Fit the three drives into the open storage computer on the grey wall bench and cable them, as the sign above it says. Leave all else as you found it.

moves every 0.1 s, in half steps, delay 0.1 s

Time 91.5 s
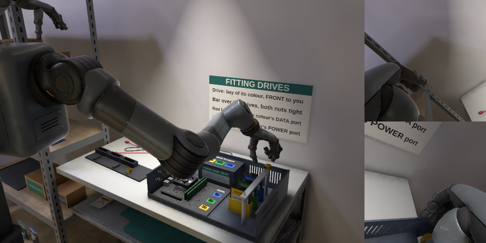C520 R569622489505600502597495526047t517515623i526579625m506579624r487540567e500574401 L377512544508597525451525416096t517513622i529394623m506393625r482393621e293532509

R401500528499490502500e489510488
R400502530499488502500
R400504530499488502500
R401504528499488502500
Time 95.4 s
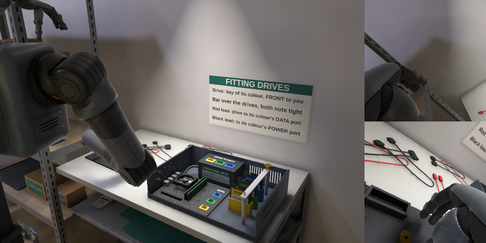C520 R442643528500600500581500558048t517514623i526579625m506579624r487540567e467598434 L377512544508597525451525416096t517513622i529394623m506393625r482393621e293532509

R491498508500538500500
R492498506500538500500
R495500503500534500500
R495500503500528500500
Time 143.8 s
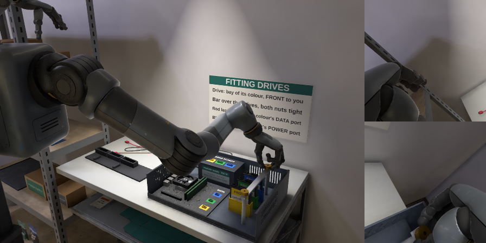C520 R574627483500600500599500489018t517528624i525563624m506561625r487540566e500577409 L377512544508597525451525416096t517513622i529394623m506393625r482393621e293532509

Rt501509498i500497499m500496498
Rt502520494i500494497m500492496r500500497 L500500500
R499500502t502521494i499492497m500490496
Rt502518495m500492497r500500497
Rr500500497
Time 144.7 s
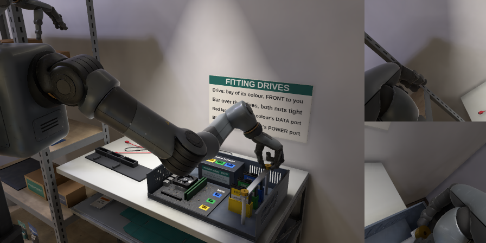C520 R574627483500600500599500489015t516529623i525561624m506560624r487540560e500577409 L377512544508597525451525416096t517513622i529394623m506393625r482393621e293532509

R500500500500540500500
R502500501500562500500t503518494
R502500501500570500500t504521493i499491497m500490495r500501499 L499500502
R500498500500558500500t506524492i499491497m500488495r500501499
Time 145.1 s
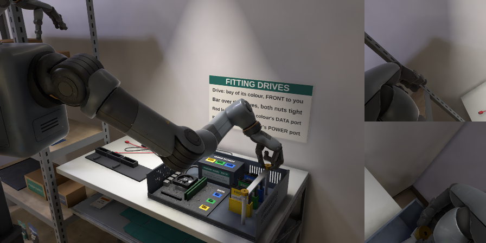C520 R574627484500600500591500458015t514529623i525560624m506561624r487541558e499578417 L377512544508597525451525416096t517513622i529394623m506393625r482393621e293532509

R500498497497530500500t506525492i499491497m500485494r500501499 L500500500
Rt506523492m500484493r500501499
R497498495500502500500i499493497
hold
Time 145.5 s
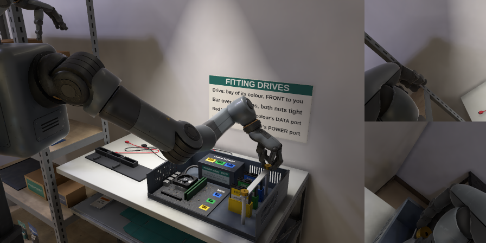C520 R574627484500600500581500442013t516531623i525558624m506562625r486542557e498578426 L377512545508597525451525416096t517513622i529394623m506393625r482393621e293532509

R498500496
R498500496500514500500 L498500499
R498498496500542500500
R500498494500562500500
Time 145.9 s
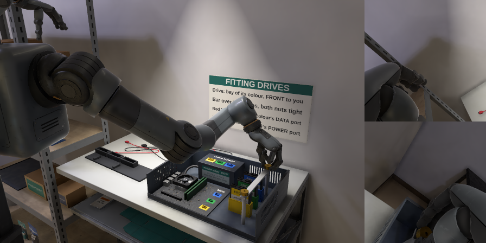C520 R574627484500600501572501431013t516530623i525558623m506562625r486543556e498577431 L377512544508597525451525416096t517513622i529394623m506393625r482393621e293532509

R501500496499570502500
R500498497497558500500
R498498496498532499500t509524491
R498498496500510500500
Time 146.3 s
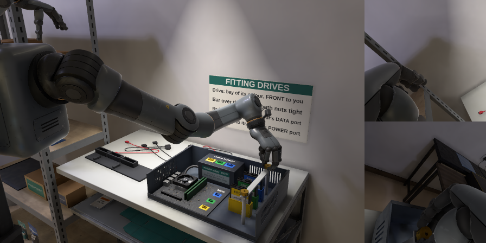C520 R574627483500600500542500409013t513530623i525558623m506562625r486543556e497572445 L377512545508597525451525416096t517513622i529394623m506393625r482393621e293532509

hold
R497498497t510524491m500484492
Rt506514496i500497499m500491496
Rt500501500i500499500m500499500
Rt500499500i500501500m500501500
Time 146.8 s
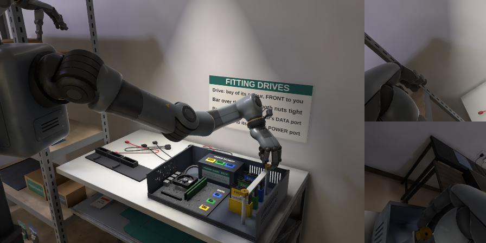C520 R574627483500600500541500409014t513529623i525558623m506562625r486543556e497571446 L377512545508597525451525416096t517513622i529394623m506393625r482393621e293532509

Rt500499500i500502500m500502500
R497500500t501499500i500502500m500502500 L496500499
Rt501499500i500502500m500503500
Rt502494500i501509501m500508500r500499503 L498500499
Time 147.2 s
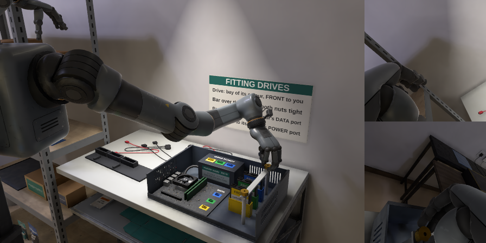C520 R574627483500600500540500408019t513527623i525561624m506564625r486543556e497571446 L377512544508597525451525416096t517513622i529394623m506393625r482393621e293533509

Rt503494500i501511500r500498506
Rt503496501i501509501r500497507
Rt502499500i500503500r500499506
Rr500500504
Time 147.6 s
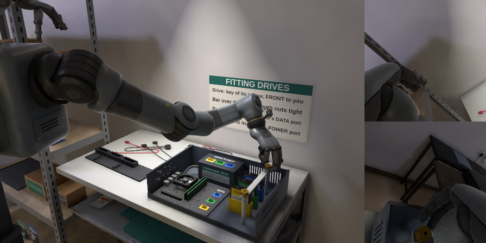C520 R574627483500600500540500408034t516521624i526572624m506571625r487540564e497571446 L377512544508597525451525416096t517513622i529394623m506393625r482393621e293533509

Rt501501500i500499500r500500503
R499500502500480500500r500500502
R499500502500438500500
R500500497500406500500
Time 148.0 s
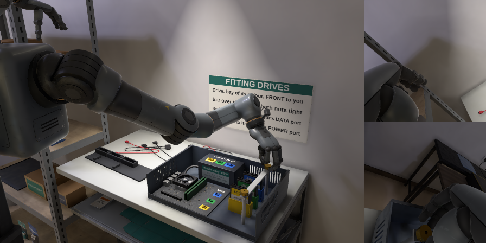C520 R574627484500600500551500414033t517522624i526571624m506572625r487540566e497572444 L376512545508597525451525416096t517513622i529394623m506393625r482393621e293533509

R500498494501392498500 L501498496
R498500496503388500500
R498500499500386500500
R499500502500386500500
